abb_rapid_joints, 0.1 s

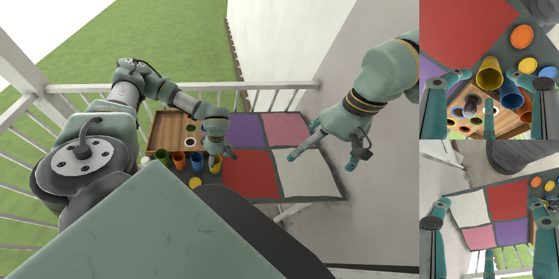R joints 97 16 -85 100 -122 118 135, 452 -13 341, 0 0 -100, 0 100 0, 142, tips 0 -82 147, 71 41 147, -71 41 147. L joints 75 57 -103 129 -143 91 -107, 358 262 116, 4 2 -100, -92 -39 -5, 71, tips 0 43 147, 38 -22 146, -38 -22 146. Torso joints 453. Base. Head 41 53. Camera 79 50 702, 45 40 -80, 66 -75 0
T_ROB_R: MoveAbsJ [97.0,15.6,-84.6,99.9,-121.9,118.1,135.4], vmax, fine, tool0;
T_ROB_R: g_MoveTo 142.1;
T_ROB_R: Set_thumb [0.0,-81.8,146.7];
T_ROB_R: Set_index [70.7,40.8,146.7];
T_ROB_R: Set_middle [-70.7,40.8,146.7];
T_ROB_L: MoveAbsJ [74.7,57.1,-103.2,129.0,-143.4,91.0,-107.1], vmax, fine, tool0;
T_ROB_L: g_MoveTo 71.2;
T_ROB_L: Set_thumb [0.0,43.4,146.6];
T_ROB_L: Set_index [37.9,-22.1,146.3];
T_ROB_L: Set_middle [-37.8,-21.7,146.1];
Set_torso [453.1];
Set_base [0.0,0.0,0.0];
Set_head [41.2,52.8];

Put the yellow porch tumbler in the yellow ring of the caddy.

T_ROB_L: MoveAbsJ [74.2,57.0,-103.2,128.4,-143.6,90.5,-107.2], vmax, fine, tool0;
T_ROB_L: g_MoveTo 71.5;
T_ROB_L: Set_thumb [0.0,43.7,146.7];
T_ROB_L: Set_index [38.1,-22.4,146.3];
T_ROB_L: Set_middle [-37.3,-21.5,146.1];
Set_head [41.1,52.7];
